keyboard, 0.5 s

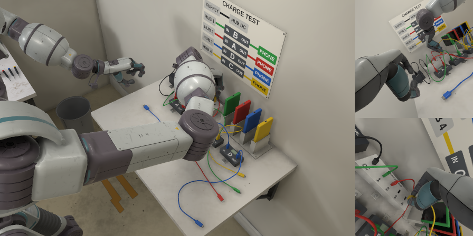R 166 989 1062, 22 92 -31, 73 5 68, 2, tips 27 41 154, 24 72 155, 9 56 79. L -183 951 1141, 53 82 21, -77 57 -30, 13, tips 25 -34 133, 26 -82 135, 8 -54 92. Base. Camera 1882, 0 73 69, 100 0 0

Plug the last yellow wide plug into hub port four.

R> d3 f8 k1 e1 j2 x2 L> w1
